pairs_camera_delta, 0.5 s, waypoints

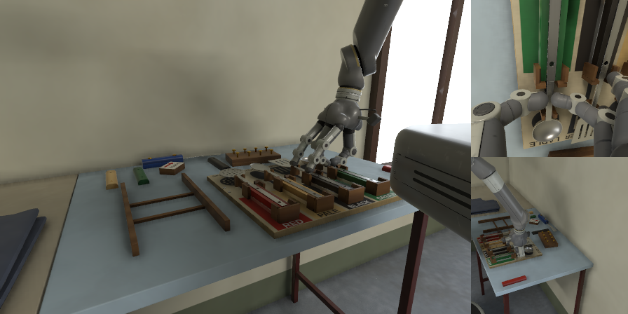R 254 23 716, -20 97 16, -88 -11 -47, 3, tips 0 -14 157, 30 94 176, 0 12 161, -30 94 176. Camera 248, -2 -97 -26

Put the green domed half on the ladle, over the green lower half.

position x=-41 y=-24 z=-5 grip=+12 thumb thumb_x=+0 thumb_y=-5 thumb_z=+0 index index_x=+0 index_y=+18 index_z=-10 middle middle_x=+0 middle_y=+7 middle_z=-1 ring ring_x=+0 ring_y=+19 ring_z=-10
